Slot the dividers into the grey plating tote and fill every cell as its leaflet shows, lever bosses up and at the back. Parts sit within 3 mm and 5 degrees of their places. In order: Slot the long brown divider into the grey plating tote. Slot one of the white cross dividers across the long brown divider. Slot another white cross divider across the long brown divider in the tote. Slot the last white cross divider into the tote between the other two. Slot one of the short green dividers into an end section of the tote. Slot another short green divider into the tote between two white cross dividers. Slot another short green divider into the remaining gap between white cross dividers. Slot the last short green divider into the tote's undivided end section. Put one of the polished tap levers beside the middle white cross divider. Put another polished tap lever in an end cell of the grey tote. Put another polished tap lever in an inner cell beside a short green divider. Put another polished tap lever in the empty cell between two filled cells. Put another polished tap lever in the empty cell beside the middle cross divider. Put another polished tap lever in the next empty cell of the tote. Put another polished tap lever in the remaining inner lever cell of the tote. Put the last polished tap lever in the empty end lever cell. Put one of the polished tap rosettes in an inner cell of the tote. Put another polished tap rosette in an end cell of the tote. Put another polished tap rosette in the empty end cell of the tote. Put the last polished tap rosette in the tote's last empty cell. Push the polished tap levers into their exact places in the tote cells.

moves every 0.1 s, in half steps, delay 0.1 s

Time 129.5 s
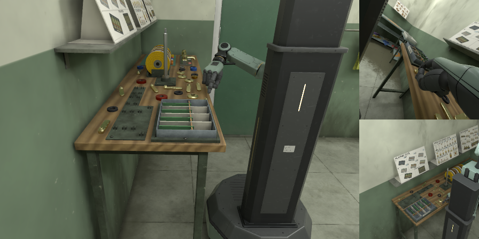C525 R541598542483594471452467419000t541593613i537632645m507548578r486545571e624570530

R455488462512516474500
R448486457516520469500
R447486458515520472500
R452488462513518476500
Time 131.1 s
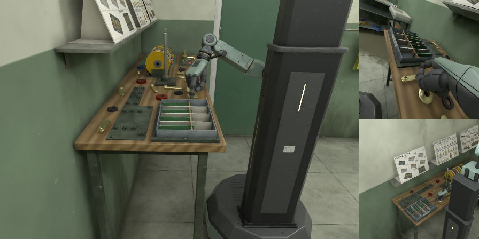C525 R526597529512599488429500429000t541593613i537632645m507548578r486545571e613570536

R501520510
R501514517
R501504526
R499500527
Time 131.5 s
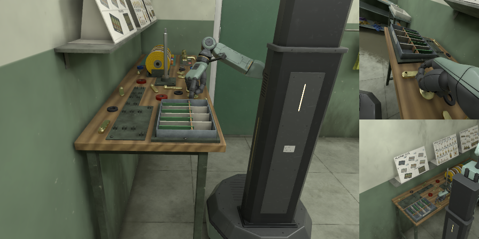C525 R526601532512599488429500429000t541593613i537632645m507548578r486545571e614570536

R501500523
R501500517
R502500514
R501496507
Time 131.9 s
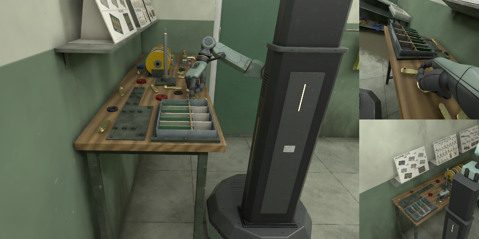C525 R526601537512599488429500429000t541593613i537632645m507548578r486545571e613570537

R500492500
R499486496
R500482494
R500478497
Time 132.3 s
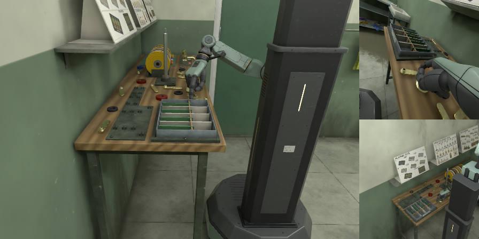C525 R526599537512599488429500429000t541593613i537632645m507548578r486545571e612570537

R500478500
R500484500
hold
hold
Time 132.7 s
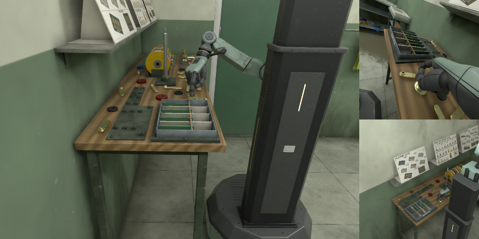C525 R526595536512599488429500429000t541593613i537632645m507548578r486545571e611570538

R505502522497504505500
R510504546492508512500
R517506567490510516500
R521508581490514519500
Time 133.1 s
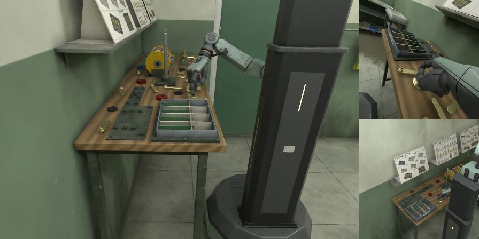C525 R527595543505599484427493432000t541593613i537632645m507548578r486545571e613570537

R522510591492516522500
R523512596495516522500
R523514599498518520500
R523514599500518518500
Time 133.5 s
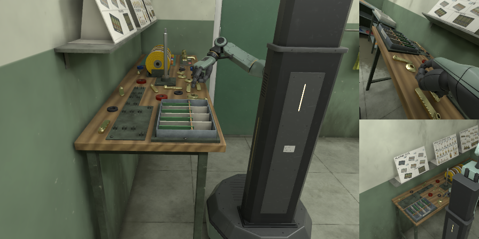C525 R531597563486597478422476443000t541593613i537632645m507548578r486545571e617570536

R521512590503516516500
R516510572505514512500
R511508553505510509500
R508504535504506505500
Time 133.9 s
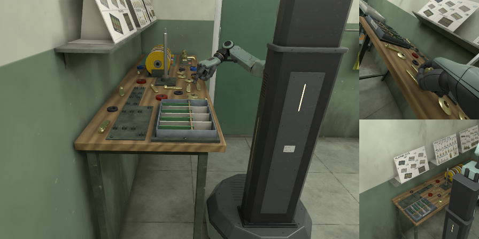C525 R535599580474594480419467451000t541593613i537632645m507548578r486545571e616570538

R504502520503504503500
hold
R500500500502500499500
hold
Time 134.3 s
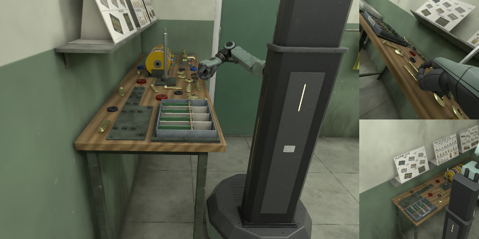C525 R536600585470594483419465453000t541593613i537632645m507548578r486545571e616570539

hold
R498508501
R497516503
R496522501
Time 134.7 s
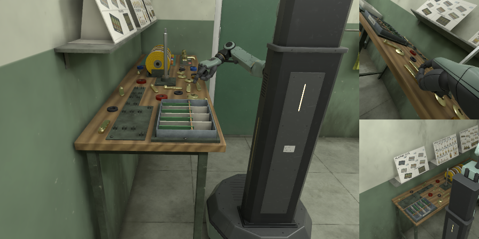C525 R535601585470594483419466453000t541593613i537632645m507548578r486545571e616570539

R500524500
R510520499
R518514500
R523508499
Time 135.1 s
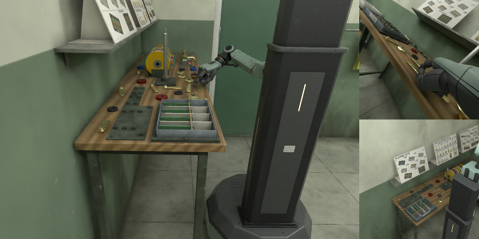C525 R536606585470594483419466453000t541593613i537632645m507548578r486545571e616570539

R524504501
R521502500
R514500501
R506496500
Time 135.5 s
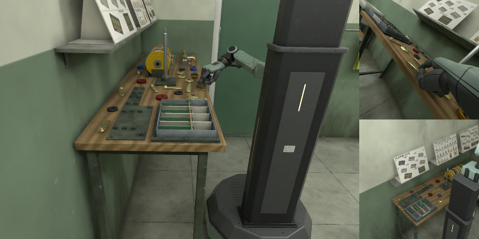C525 R541607585470594483419466453000t541593613i537633645m507548578r486545571e617570537

R499492498
R496486498i500498501
R496480501i500499500
R497476500
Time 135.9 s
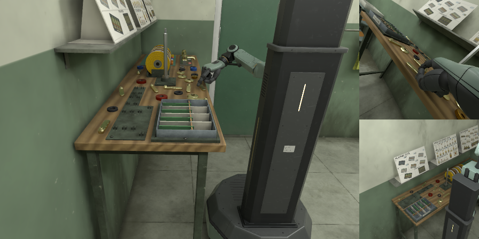C525 R541604585470594483419466453000t541593613i537631645m507548578r486545571e617570536

R500478500i500501500
R500486500
hold
hold
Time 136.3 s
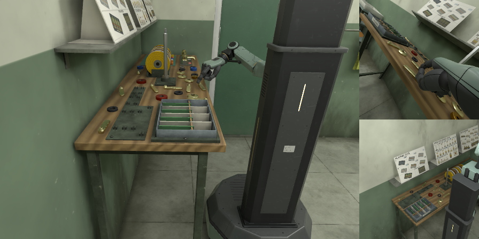C525 R541600585470594483419466453000t541593613i537632645m507548578r486545571e617570537

hold
R480494498503504500500
R456486495506510498500
R435480492510514494500
R421476490516516491500
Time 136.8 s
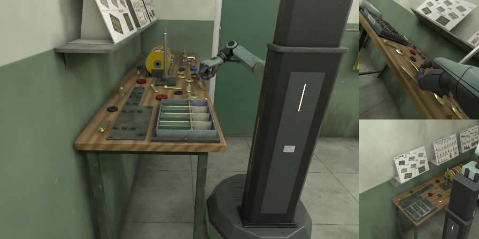C525 R536599585471595486417468455000t541593613i537632645m507548578r486545571e617570537

R411474491521512488500
R409476491524504485500
R418482493526496484500
R434488496524490482500
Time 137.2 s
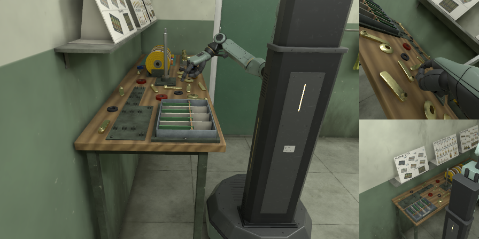C525 R521595584479598500411481459000t541593613i537632645m507548578r486545571e612570542

R456492498517490486500
R475494498511492491500
R489498499506494498500
hold
